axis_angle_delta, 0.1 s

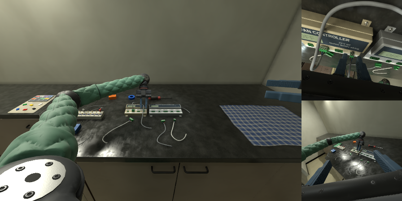R 629 -21 382, 5 98 -17, 100 -6 -2, 110. L 692 558 51, -49 -38 -79, 61 -79 0, 24. Camera 134 60 540, 68 53 -50, 61 -79 0

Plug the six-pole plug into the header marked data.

right position: 0.0 0.0 0.0; rotation: 0.75 -0.66 0.05 0.1
left position: 0.7 0.6 2.9; rotation: 0.21 -0.62 -0.75 1.0
